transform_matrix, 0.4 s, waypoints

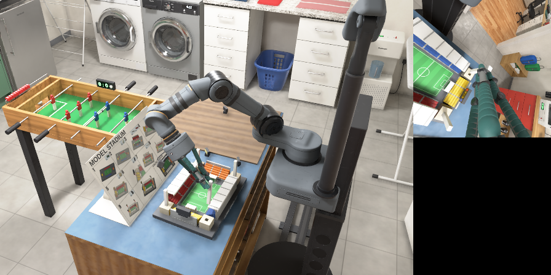R 334 314 194, -68 11 -72, -73 0 69, 15. Base. Camera -65 1269 1173, 31 -74 -60, -92 -39 1
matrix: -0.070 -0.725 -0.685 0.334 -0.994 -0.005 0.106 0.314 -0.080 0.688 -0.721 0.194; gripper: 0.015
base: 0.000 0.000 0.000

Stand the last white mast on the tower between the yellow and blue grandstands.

matrix: -0.037 -0.705 -0.708 0.333 -0.999 0.028 0.024 0.350 0.003 0.708 -0.706 0.159; gripper: 0.010
